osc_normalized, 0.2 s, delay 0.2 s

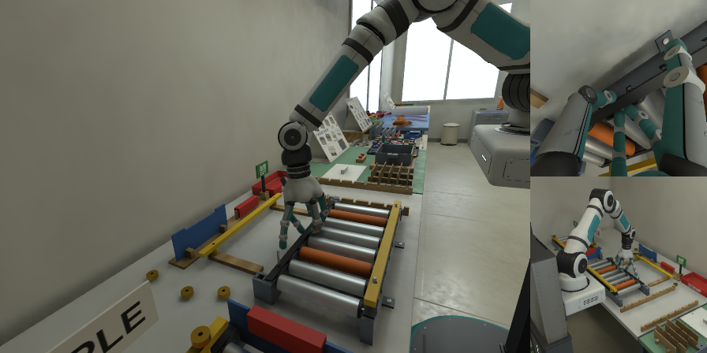R 529 295 60, -15 3 -99, -99 2 15, 19, tips 0 -19 146, 97 -31 142, 10 14 145, -9 14 145, -90 -29 144. Base. Camera 294 873 421, 50 -81 -31, -86 -50 -8

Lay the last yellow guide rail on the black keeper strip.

[0.014, -0.007, 0.033, 0.000, 0.000, 0.000, 0.66, 0.000, 0.006, -0.001, 0.000, 0.000, 0.000, 0.000, 0.000, 0.000, 0.000, 0.000, 0.000, 0.000, 0.000, 0.000, 0.000, 0.000, 0.000]
